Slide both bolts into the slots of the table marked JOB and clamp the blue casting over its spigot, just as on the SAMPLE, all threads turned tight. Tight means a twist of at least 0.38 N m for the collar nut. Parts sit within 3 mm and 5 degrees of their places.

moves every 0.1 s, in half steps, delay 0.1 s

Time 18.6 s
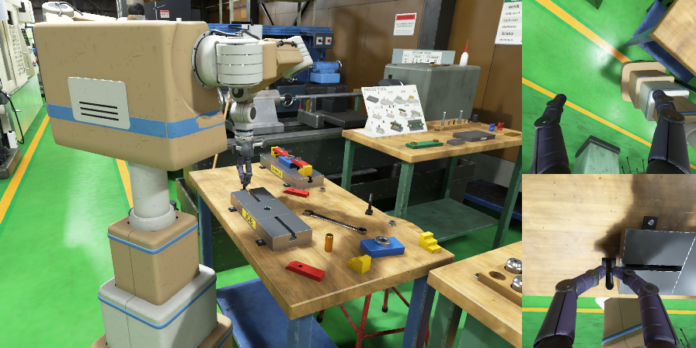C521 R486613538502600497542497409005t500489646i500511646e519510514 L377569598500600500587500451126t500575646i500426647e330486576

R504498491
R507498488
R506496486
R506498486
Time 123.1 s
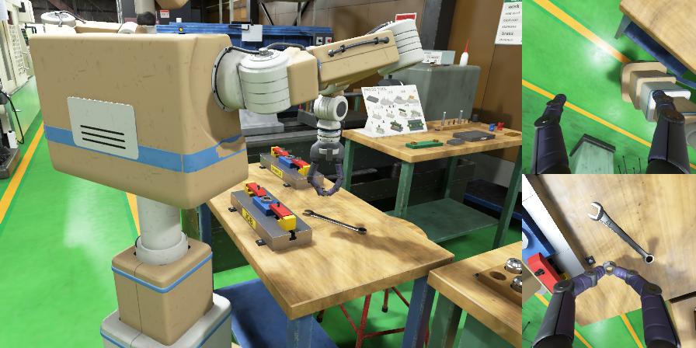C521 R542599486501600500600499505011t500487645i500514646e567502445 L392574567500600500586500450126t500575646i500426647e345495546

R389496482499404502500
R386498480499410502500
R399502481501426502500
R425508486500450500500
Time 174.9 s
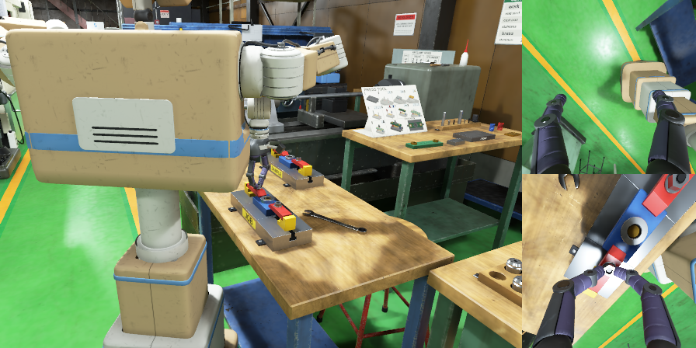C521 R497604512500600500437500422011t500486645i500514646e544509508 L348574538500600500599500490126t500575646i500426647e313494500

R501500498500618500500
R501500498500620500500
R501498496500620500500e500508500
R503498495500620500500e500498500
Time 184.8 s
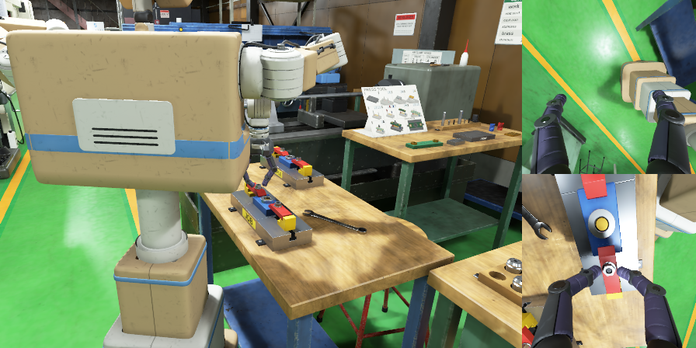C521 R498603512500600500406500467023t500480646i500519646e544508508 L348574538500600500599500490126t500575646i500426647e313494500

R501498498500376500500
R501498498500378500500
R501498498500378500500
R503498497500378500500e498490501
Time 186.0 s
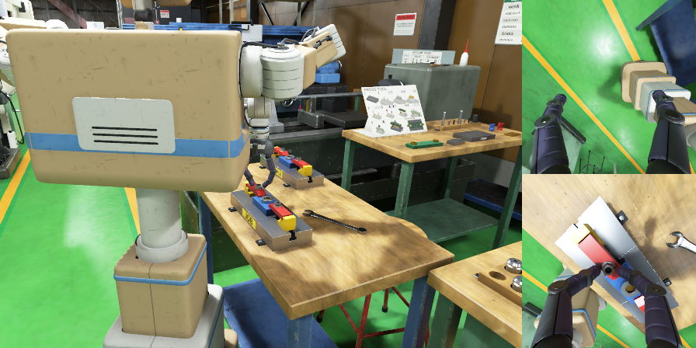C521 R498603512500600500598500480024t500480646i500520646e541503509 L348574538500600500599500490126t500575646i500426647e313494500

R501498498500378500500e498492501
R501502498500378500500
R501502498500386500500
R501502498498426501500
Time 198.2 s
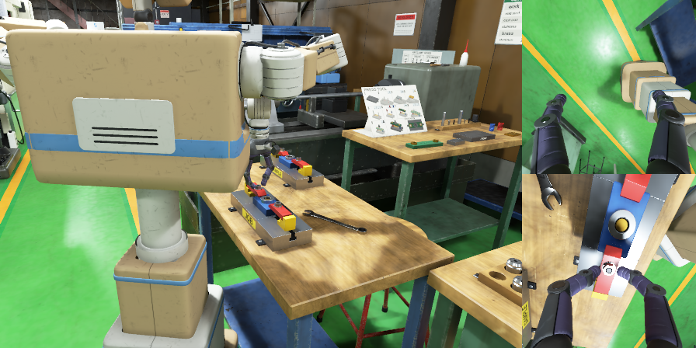C521 R498604512500600500429500430024t500480646i500520646e544508508 L348574538500600500599500490126t500575646i500426647e313494500

R503498497500378500500
R501498498500378500500
R501498498500376500500e492490502
R501498498500376500500
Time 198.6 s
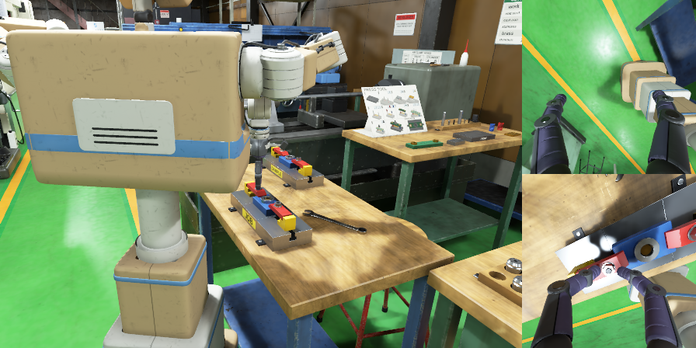C521 R498604512500600500506500400024t500480646i500520646e543507508 L348574538500600500599500490126t500575646i500426647e313494500

R501498498500376500500
R501498498501376502500
R501498498501376502500e496490499
R501498498500378500500
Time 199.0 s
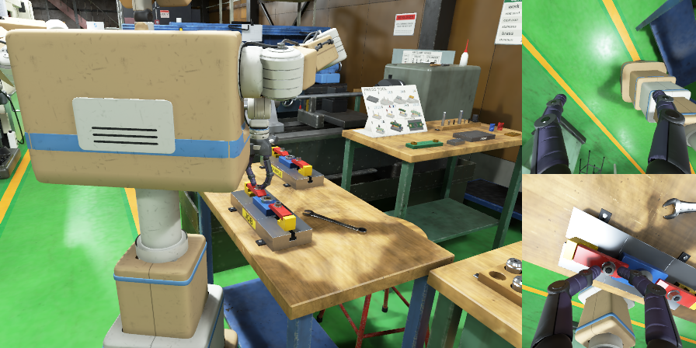C521 R498604512500600500580500440024t500480646i500520646e542505509 L348574538500600500599500490126t500575646i500426647e313494500

R501498498500378500500
R501496498500376500500
R501498498500378500500
R501500498500378500500e492490502
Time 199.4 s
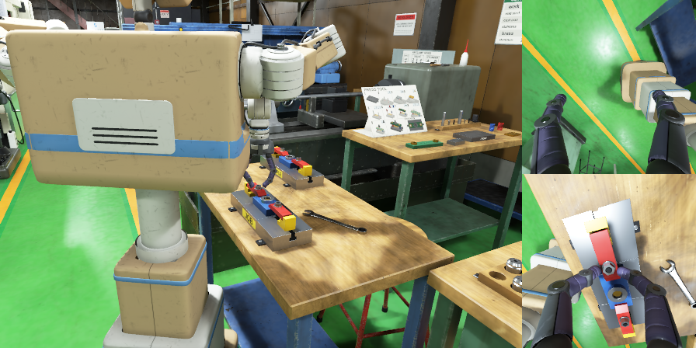C521 R498604512500600500597500523024t500480646i500520646e541503509 L348574538500600500599500490126t500575646i500426647e313494500

R501502498501386502500
R501500498501426502500
hold
R501498498500494500500
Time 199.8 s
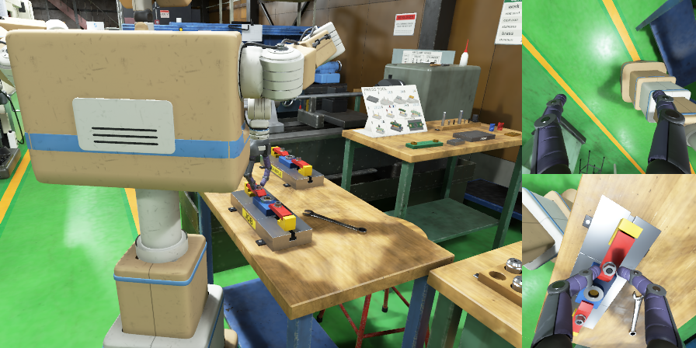C521 R498604512500600500564500577024t500480646i500520646e541502509 L348574538500600500599500490126t500575646i500426647e313494500

hold
Rt500504500i500495500
R501500498500502500500
R501500498500506500500t500504500
R503500497500508500500t500504500i500496500
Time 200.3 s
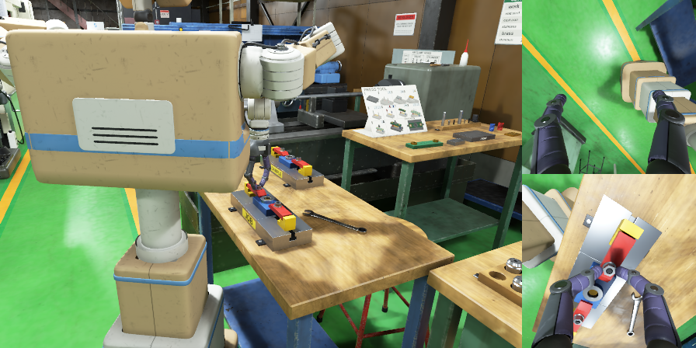C521 R498605512500600500564500577017t500483646i500516647e540502509 L348574538500600500599500490126t500575646i500426647e313494500

R503500497500516500500t500504499i500494498
R501498498500554500500t500509496i500484493
R501498498500596500500t500515493i500476488
R501498498500620500500t500515493e500506500
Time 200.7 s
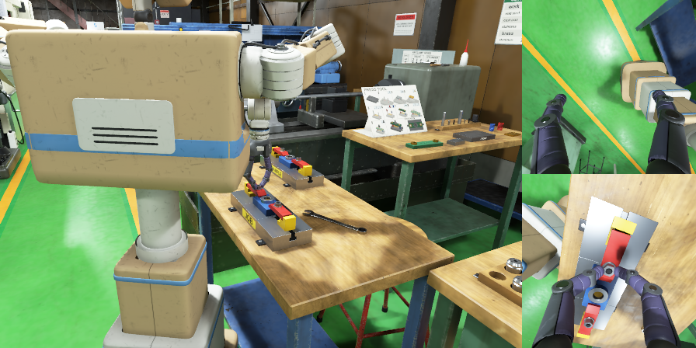C521 R498605512500600500582500557013t500485645i500514646e541503509 L348574538500600500599500490126t500575646i500426647e313494500

R501498498502622499500t500516493i500476489
R501498498502624499500
R501498498500626500500
R501498498500624500500i500477489
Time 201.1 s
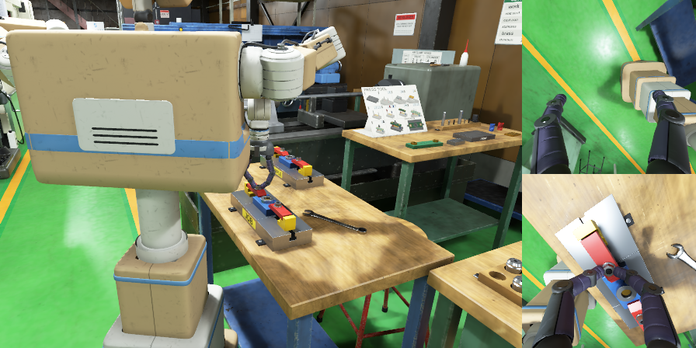C521 R498605512500600500597500474012t500485645i500513646e542504509 L348574538500600500599500490126t500575646i500426647e313494500

R501498498500624500500e500508500
R501496498500626500500
R501498498500624500500
R501498498500622500500e502508499
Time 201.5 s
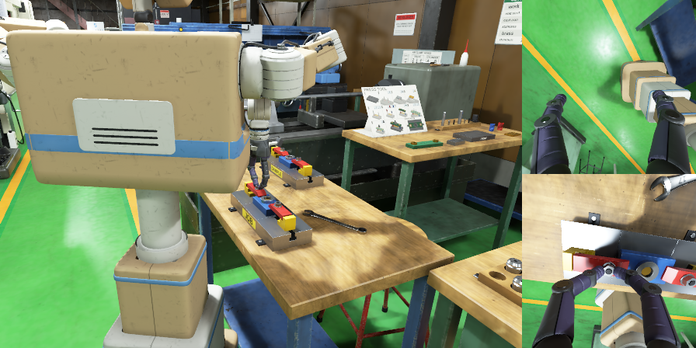C521 R498605512500600500542500409012t500485645i500513646e543506509 L348574538500600500599500490126t500575646i500426647e313494500

R501498498500624500500
R501498498500626500500
R501498498500624500500e500508500
R503498497500624500500
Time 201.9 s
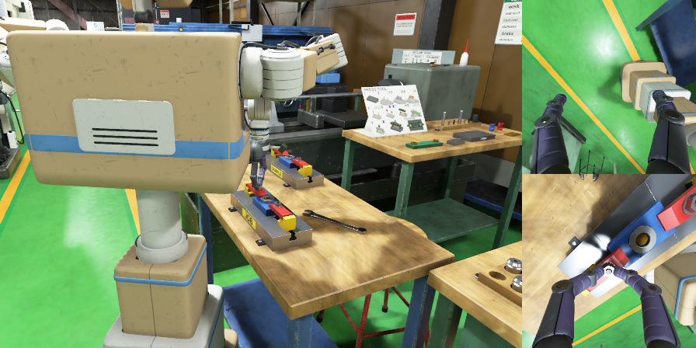C521 R498605512500600500457500410012t500485645i500513646e544508508 L348574538500600500599500490126t500575646i500426647e313494500

R503498497500624500500
R503498497500624500500
R501498498500624500500e498504501
R503498495500626500500
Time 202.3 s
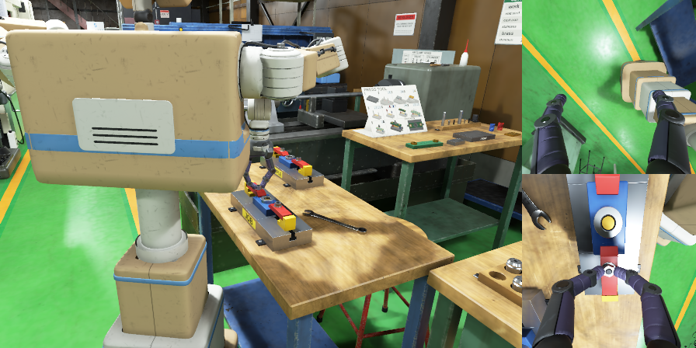C521 R498605512500600500403500475012t500486645i500514646e544510508 L348574538500600500599500490126t500575646i500426647e313494500

R503496495500616500500
R503498495500578500500
R501498498500532500500
hold
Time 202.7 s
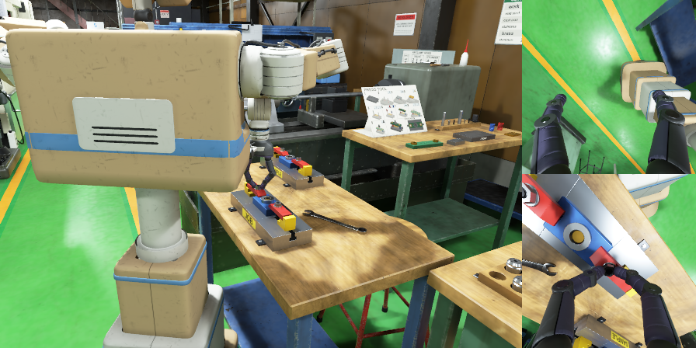C521 R498605512500600500408500539012t500486645i500514646e545511508 L348574538500600500599500490126t500575646i500426647e313494500

R501498498500498500500
hold
hold
hold
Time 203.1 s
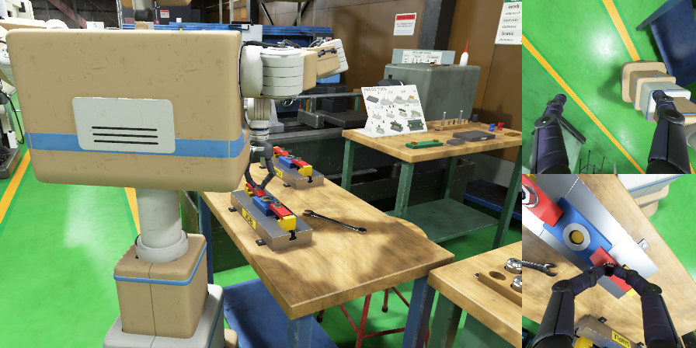C521 R498605512500600500408500539012t500485645i500514646e545511508 L348574538500600500599500490126t500575646i500426647e313494500

hold
Rt500512495i500482492
R501496498t500504499i500493498
R501494498500498500500t500499500i500501500
R501494498500490500500t500497500i500503500
R501496498500462500500t500497500i500503500
R501496498500432500500
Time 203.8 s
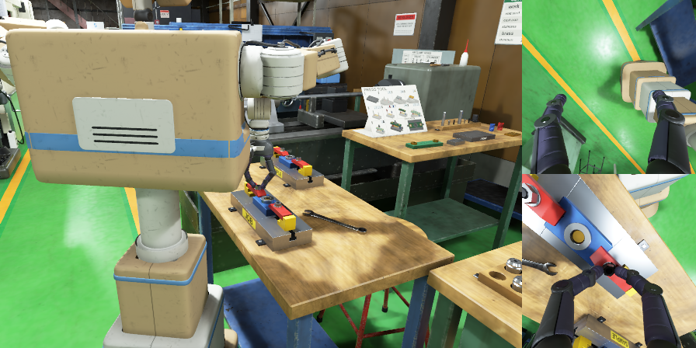C521 R498605512500600500407500536017t500483646i500516647e544511508 L348574538500600500599500490126t500575646i500426647e313494500

R501498498500414500500i500502500
R501498498500408500500t500499500i500502500
R501498498501406502500t500498500e496490499
R501498498501406502500
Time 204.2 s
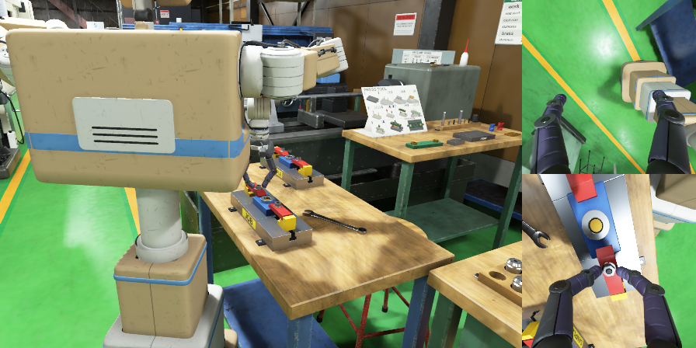C521 R498604512500600500402500482021t500481646i500519647e544510508 L348574538500600500599500490126t500575646i500426647e313494500

R501498498502404499500
R501496498502412499500
R501498498500440500500
hold
